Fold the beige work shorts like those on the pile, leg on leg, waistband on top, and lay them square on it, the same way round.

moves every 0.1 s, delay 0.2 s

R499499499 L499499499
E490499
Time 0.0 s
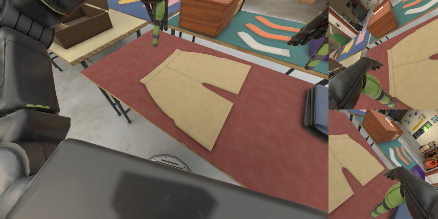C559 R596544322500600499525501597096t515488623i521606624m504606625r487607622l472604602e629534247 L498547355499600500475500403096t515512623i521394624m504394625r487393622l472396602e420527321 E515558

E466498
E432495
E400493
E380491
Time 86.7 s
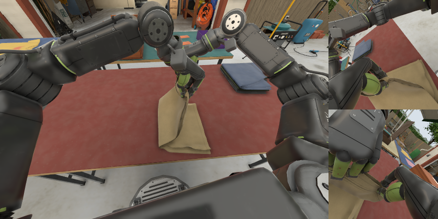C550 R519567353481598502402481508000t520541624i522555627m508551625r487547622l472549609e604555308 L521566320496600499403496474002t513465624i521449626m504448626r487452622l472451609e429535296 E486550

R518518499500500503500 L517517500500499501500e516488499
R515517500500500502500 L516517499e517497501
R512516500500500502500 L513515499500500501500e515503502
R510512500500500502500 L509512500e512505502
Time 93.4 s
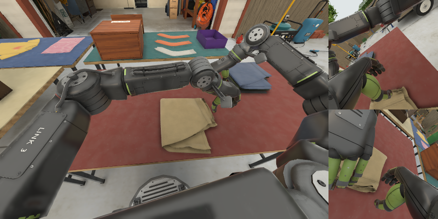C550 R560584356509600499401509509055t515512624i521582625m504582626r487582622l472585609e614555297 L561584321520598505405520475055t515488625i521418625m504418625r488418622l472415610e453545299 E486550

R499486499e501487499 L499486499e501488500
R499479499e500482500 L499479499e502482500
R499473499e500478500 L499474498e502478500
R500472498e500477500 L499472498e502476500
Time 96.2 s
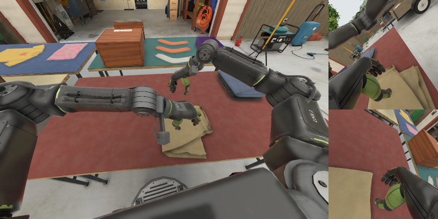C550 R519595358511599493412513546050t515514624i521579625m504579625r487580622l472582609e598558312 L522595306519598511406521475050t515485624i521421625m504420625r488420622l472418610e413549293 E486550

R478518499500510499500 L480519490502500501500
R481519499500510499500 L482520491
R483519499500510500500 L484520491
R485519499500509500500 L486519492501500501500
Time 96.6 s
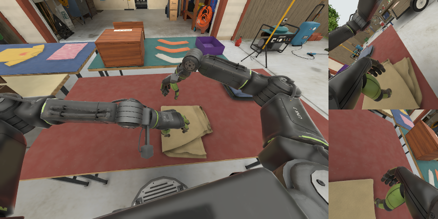C550 R509602358511599491421514559050t515514624i521579625m504579625r487580622l472582609e591561317 L512602302518597513405521475050t515485624i521421625m504420625r488420622l472418610e404554288 E486550

R487518498500508499500 L489518494
R489517498500507499500e489505503 L491518494501500500500
R492515499500507500500 L492516495501500500500
R494514499500506500500 L494514496
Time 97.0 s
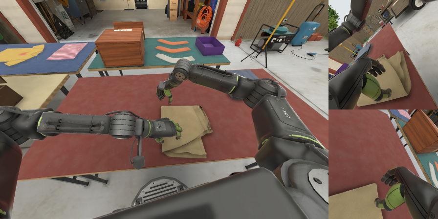C550 R502611358510599489429515569050t515514624i521579625m504579625r487580622l472582609e585565319 L507611299518597514405521475050t515485624i521421625m504420625r488420622l472418610e399561283 E486550

R496511497500504499500 L496511497
L499504498501500500500
R499499499
hold
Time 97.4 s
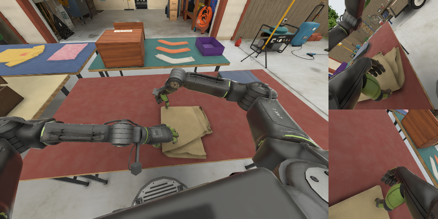C550 R500619357510599488436516575050t515514624i521579625m504579625r487580622l472582609e582569319 L504619297518597515405521476050t515485624i521421625m504420625r488420622l472418610e397567280 E486550

hold
R500501499 L500501499
R501504499 L500505499
R501508498 L500508499
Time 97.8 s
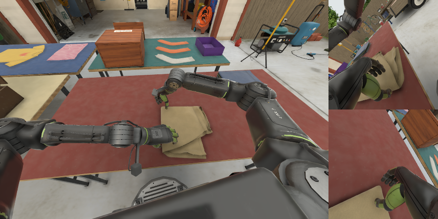C550 R499619357510599488436516575050t515514624i521579625m504579625r487580622l472582609e582569319 L504619297518597516405522476050t515485624i521421625m504420625r488420622l472418610e397567280 E486550

R501511498 L501510500
R501512498 L501512500
R501512498 L501512499
R501511498 L500511499
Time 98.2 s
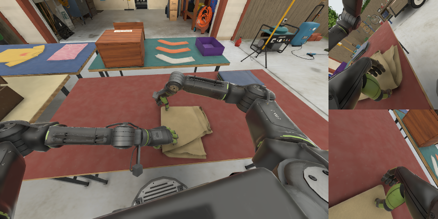C550 R500623357510599488436516575050t515514624i521579625m504579625r487580622l472582609e582570319 L504623298518597516405521476050t515485624i521421625m504420625r488420622l472418610e397570280 E486550

R500509498 L500509499
R500505498 L500506499
R500502499
hold
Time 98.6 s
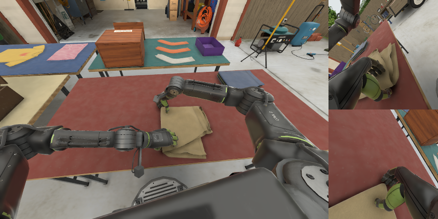C550 R500628357510599488436516575050t515514624i521579625m504579625r487580622l472582609e582573318 L505627297518597516405522476050t515486624i521421625m504420625r488420622l472418610e398574279 E486550

L500503500500500500500
Rt500501500i500499500m500499500r500499500l501498500 Lt501499500i500501500m500501500r500501500l500499499
R501500499t500505500i500495500m500495500r500495500l501494500 L500503500t501495500i500505500m500505500r500505500l500503499
R502500498 L501503500l500504500
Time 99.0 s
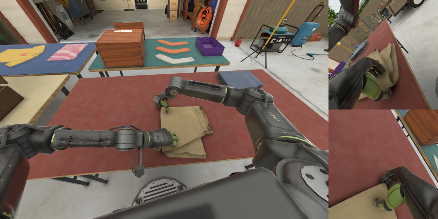C550 R500628357510599489436515575050t515514624i521579625m504579625r487580622l472582609e582573318 L505627298517597516405521476050t514485624i521421625m504420625r488420622l472418610e398573280 E486550

R502500497t500505500i500495500m500495500r500495500l500495500 L503503500i500505500m500505500r500505500l500506500
R502499497t500504500i500495500m500495500r500495500l500495500 L504502501i500505500m500505500r500506500l500506500
R502499497t500504500m500495500r500495500l500495500 L503502501t501496500i500505500m500505500r500506500l500505500
R502499497t500499500i500496500m500495500r500495500l500495500 L503502500t501501500i500505500m500505500r500506500l500506500
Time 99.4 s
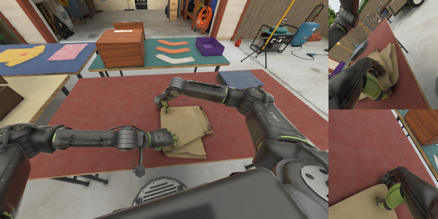C550 R501628356510599488436516575041t515518624i521574625m504574625r487574622l473575609e583573318 L505627298517597516405521476043t514484624i521426626m504426625r488426622l472424609e399573280 E486550

R502499497i500496500m500495500r500495500l500495500 L503502500i500506500m500505500r500506500l500506500
R502499497i500496500m500494500r500495500l500495500 L503502500i500506500m500506500r500506500l501505500
R502499497i500496500m500494500r500495500l500495500 L503502500i500506500m500506500r500506500l501505500
Ri500495500m500494499r500495500l500495500 L503502500i500506500m500506500r500506500l500505500
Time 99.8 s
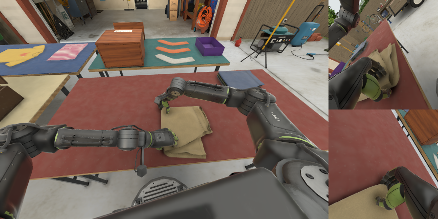C550 R502628355510599488436516575035t515518624i521569625m504569626r487567622l473568609e584573318 L507627298517597516405521476038t514485624i521432626m504432626r488434622l472431609e399574281 E486550

R502499497i500495500m500494499r500495500l500495500 L503502501i500506500m500506500r500506500l500505500
Ri500495500m500494500r500494500l500495500 L503502501i500507499m500506499r500506500l500505500
R502500497i500495500r500494500l500495500 Li500507499m500506499r500506500l500505500
R502500497i500495500m500495500r500494500l500495500 L502502500i500506499m500506499r500506499l500505500
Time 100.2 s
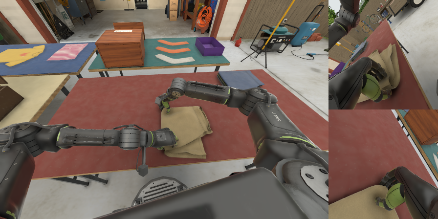C550 R502628354510599488436516575030t515518624i521563625m504562625r487561622l472562609e585573317 L508627298517597516405521476033t514487624i521439626m504439626r488441622l472437609e401574281 E486550

R502499497i500494500m500494500r500494500l500495500 L503501500i500505500m500505500r500506499l500505500
R502499497i500494500m500494500r500494500l500495500 L503501500i500505500m500505500r500506500l500505500
Ri500494499m501494499r500494500l500495500 L502501500i500505500m500505500r500505500l500505500
Ri499493499m501493499r500494500l500495500 Li500505499m500506499l500505500
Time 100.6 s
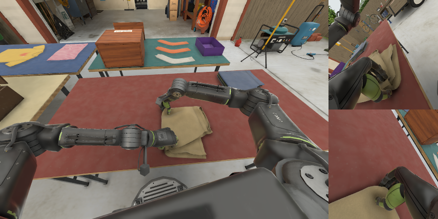C550 R503628354510599488436516575025t515518624i521559626m503557626r487554622l472556609e586573317 L509627299517597516405521476027t514487624i521445625m504444625r488448621l472443609e401574282 E486550

Ri499494499l500496500 Li500506498m500506499l500505500
Ri500495499m500494499 Lt501491500i500502499m500501499
Ri500495499 Lt502472496i499510496m500505497
Rt500516498i500495498m500497498 Lt504457488i498518492m501509495
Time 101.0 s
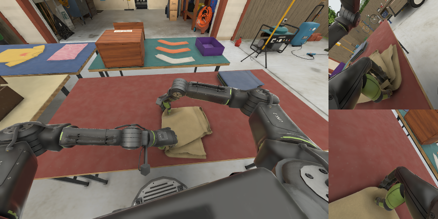C550 R503628353510599488436516575019t516517624i521551625m504550626r487547622l472550609e586573317 L509627299518597516405521476022t514488624i521451625m504450626r488453622l472450609e402575282 E486550

Rt502534492i498487494m501493496 Lt506451480i497524487m501513493
Rt504547482i497479489m501489493 Lt507458481i496526486m501514493
Rt504544479i498478488m501487493 Lm501515493
Rt504542480i499476488 Lt507461482
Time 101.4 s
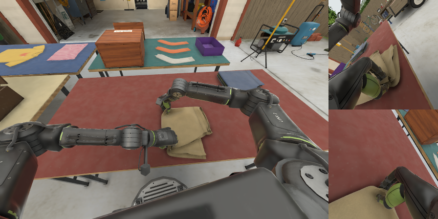C550 R503627353510599488436516575007t516526624i519548624m504548625r487547622l472549609e586573317 L509626299518597516405522476005t513470622i521450626m505450625r487452622l472451609e402575282 E486550

Rt504542479i497476487 Lt507460481
Rt504543479i497475486 Lt507459480
R500500499t504545478
hold
R500498499 L499501499
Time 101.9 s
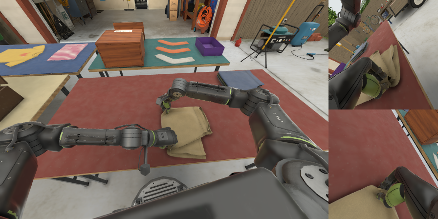C550 R503627353510599488436516575004t516528624i521547625m504547625r487547622l472549609e586573317 L509626299518597516405522476004t513470623i522450626m502451626r487451622l472451609e402575282 E486550

R501494499501500501500 L500497499
R502488499502500501500 L502492499
R504484500502500501500 L503487499
R505482500502500501500 L505483499501500500500t506465485i496523488m503513493e505488507
R507480499502500501500 L506480499t505473490i497519491m503511494
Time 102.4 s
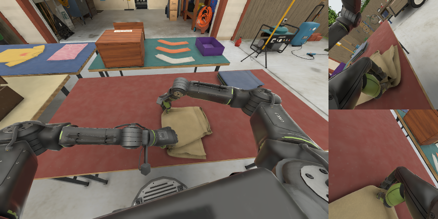C550 R504625353510599489436514575004t517529624i521548625m504547625r487547622l472549609e587572316 L510625299518597516405521476004t513469623i522450626m502451626r487451622l472451609e402574282 E486550

R508478499502500500500e510488498 L508479499501500499500t504481495i498514494m502509496
R510477499502500500500e509487498 L509479499501500499500
R510477499502500501500e512488496 L510479499
R512477500503500501500 L512478499502500500500i494511495
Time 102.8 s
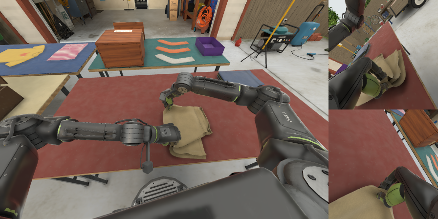C550 R507617353509599492436511576004t517529624i521548625m504548625r487547622l472549609e591568315 L512617299518597517405522476005t513470623i523451625m505450627r487451622l472451609e404569285 E486550

R512477500 L512479499
R512478500502500501500 L512480499
R511481500 L511482499501500499500
R510483499501500500500 L510484499
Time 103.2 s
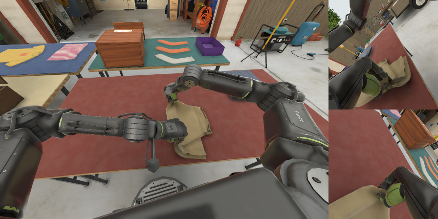C550 R511608354507600496436508576004t517529624i521548625m504548626r487547622l472549609e595563313 L517609299519597518405523477004t513471624i526453625m503451627r487452622l472451609e409565289 E486550

R507487499501500500500 L507489499
hold
R500498499 L500498499
hold
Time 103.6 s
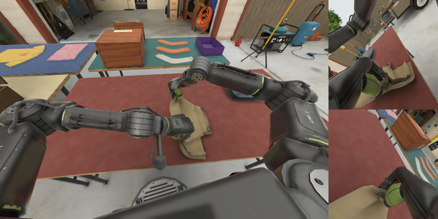C550 R515602354506600497436506576004t517529624i521548625m504548626r487547622l472549609e599561311 L521603299519596519406523477004t513471624i526452625m503451627r487452622l472451609e413561292 E486550

hold
hold
R502493499501500500500 L502493498
R505487500 L504487498501501500500
R507482500501500500500 L506483499
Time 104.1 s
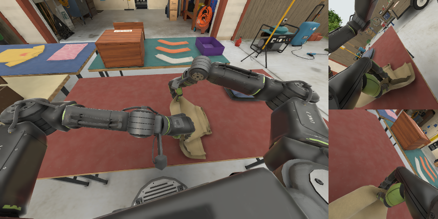C550 R516601354506600497436506576004t517529624i521548625m504548626r487547622l472549609e599561311 L522602299519596519406524477004t513471624i526452625m503451627r487452622l472451609e413561292 E486550

R507480500502500500500 L507482500501501499500
R508479499 L508480500502501499500
R509478500501501500500 L508478500502501499500
R509476501502501500500 L509477500502501499500m502508495
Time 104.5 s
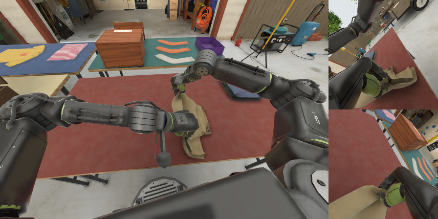C550 R519595354506600499436504577004t517529624i521548625m504548626r487547622l472549609e601558310 L524596299520596520405524478004t513471624i526452625m503451627r487452622l472451609e415557293 E486550

R509476501502501500500e503495498 L509477500502501499500t504479493e509482504
R510475501502501501500e507490495 L510476500502501499500
R511475501502500501500 L510475501502501499500
R511475502502500500500 L509475502502501498500
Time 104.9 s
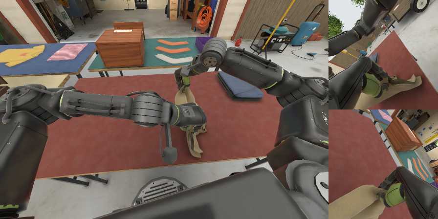C550 R523585355506600502437502577004t517529624i521548625m504548626r487547622l472549609e604555308 L528587300521595522405526480004t513471624i526452625m504451627r487452622l472451609e419551295 E486550

R510475503502501500500 L509476503502501498500
R510476505503501500500 L509477504502501499500
R510476506503501500500 L509477506503501499500
R510478507502501501500 L508478507503501498500
